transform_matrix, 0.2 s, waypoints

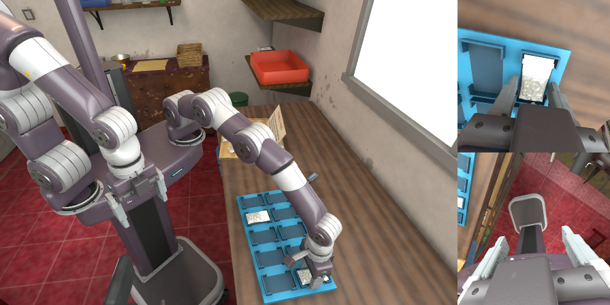R 262 -99 323, 0 0 -100, 0 -100 0, 94. L 592 184 31, 0 0 -100, 81 -59 0, 54. Base. Camera 696 -228 785, -57 55 -61, 72 69 -4
right matrix: 1.000 0.000 -0.002 0.262 0.000 -1.000 -0.001 -0.099 -0.002 0.001 -1.000 0.323; gripper: 0.094
left matrix: 0.589 0.808 0.000 0.592 0.808 -0.589 0.000 0.184 -0.001 0.000 -1.000 0.031; gripper: 0.054
base: 0.000 0.000 0.000

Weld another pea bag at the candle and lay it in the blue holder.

right matrix: 1.000 0.000 -0.001 0.262 0.000 -1.000 -0.001 -0.099 -0.001 0.001 -1.000 0.323
left matrix: 0.590 0.808 0.000 0.593 0.808 -0.590 0.000 0.183 0.000 0.000 -1.000 0.033
